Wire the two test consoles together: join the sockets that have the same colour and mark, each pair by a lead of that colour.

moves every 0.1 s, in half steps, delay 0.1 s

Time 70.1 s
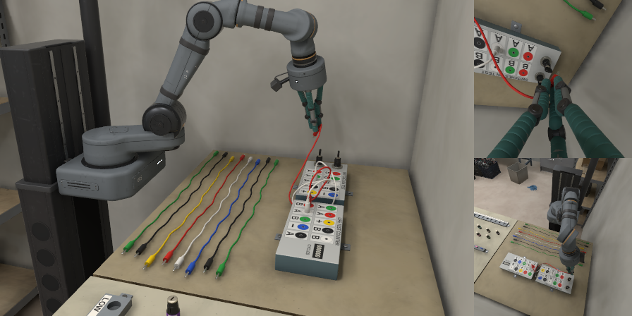C521 R555585542525594522423506563008e478512530

R537484464459466475500
R535492465461466477500
R531506470463468478500
R522518475467472480500
R512524486476480487500
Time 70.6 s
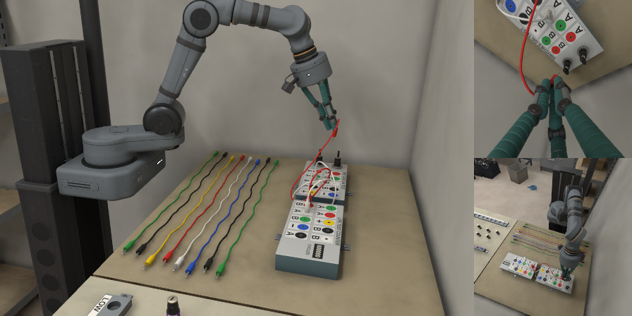C521 R565582533543590499413541527009e475511533

R506524494486488492500
R501516497493494497500
R499506498499498498500
hold
R500502500
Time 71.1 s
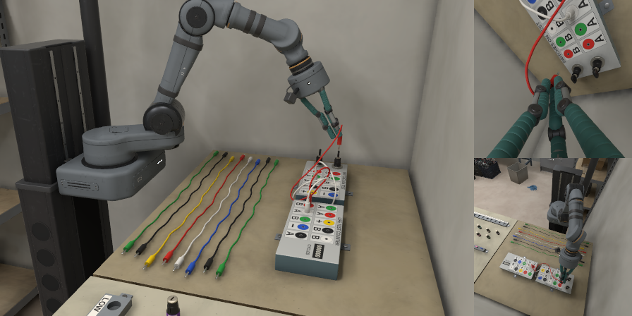C521 R567587531550586493414551511009e472510534

hold
hold
hold
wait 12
R498510501
R498524501497500499500
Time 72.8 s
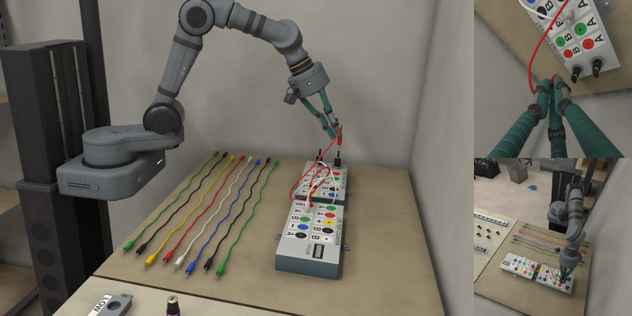C521 R567587531550586493414551511009e472510534

R500544500495500499500
R498556501493500500500
R498548501
R497532499
R499514498
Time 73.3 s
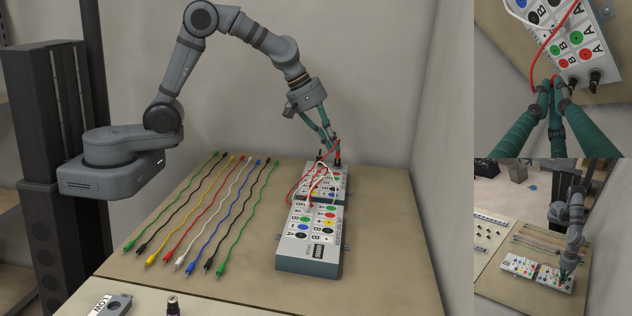C521 R567598531550586490415551509009e475511537

hold
R500500500498500501500
hold
hold
hold
